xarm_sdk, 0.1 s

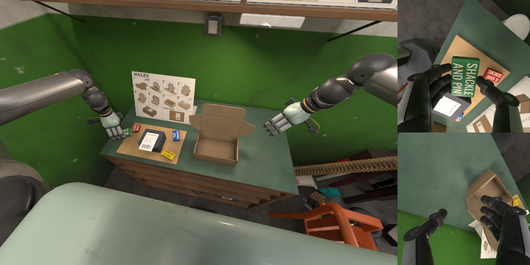R 559 -247 1058, 10 32 -94, -73 66 15, 65, tips 0 -42 145, 23 41 147, 0 41 147, -23 41 147. L 458 520 935, -4 -1 -100, 88 48 -4, 45, tips 0 32 145, 23 -31 146, 0 -30 147, -23 -31 147. Base. Head 11 54. Camera 126 15 1530, 57 12 -81, 20 -98 0
right.set_servo_cartesian([558.7, -247.0, 1058.4, 171.1, 17.4, -134.7])
right.set_gripper_position(438)
right.move_thumb(0.0, -42.0, 144.8)
right.move_index(23.0, 40.8, 146.6)
right.move_middle(0.0, 40.7, 146.5)
right.move_ring(-23.0, 40.6, 146.7)
left.set_servo_cartesian([457.6, 520.4, 934.6, -177.7, -0.4, 118.4])
left.set_gripper_position(304)
left.move_thumb(0.0, 32.5, 144.7)
left.move_index(23.0, -30.5, 146.5)
left.move_middle(0.0, -30.4, 146.6)
left.move_ring(-23.0, -30.5, 146.5)
base.move(0.0, 0.0, 0.0)
head.move(11.5, 54.4)

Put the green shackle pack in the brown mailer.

right.set_servo_cartesian([558.6, -246.8, 1058.5, 171.1, 17.4, -134.7])
right.set_gripper_position(441)
right.move_thumb(0.0, -42.5, 144.8)
right.move_index(23.0, 41.1, 146.6)
right.move_middle(0.0, 40.2, 146.6)
right.move_ring(-23.0, 41.4, 146.7)
left.set_servo_cartesian([458.9, 511.2, 934.1, -177.6, -0.4, 119.4])
left.set_gripper_position(205)
left.move_thumb(0.0, 19.2, 141.6)
left.move_index(23.0, -24.0, 145.4)
left.move_middle(0.0, -22.9, 145.4)
left.move_ring(-23.0, -24.1, 145.5)
base.move(0.1, 0.0, 0.0)
